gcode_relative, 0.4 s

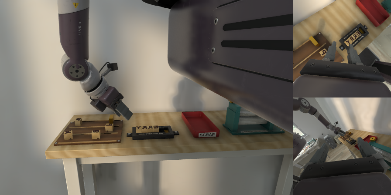R 289 -180 1045, 45 89 -7, 83 -45 -33, 94. L 466 267 886, 36 -53 -77, -81 -58 2, 38. Base. Camera -119 276 1119, 95 -14 -29, -15 -99 -1

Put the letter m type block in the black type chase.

T2 G91 G1 X2.1 Y43.7 Z0.0 A0.2 B-0.3 C16.0 S37.7
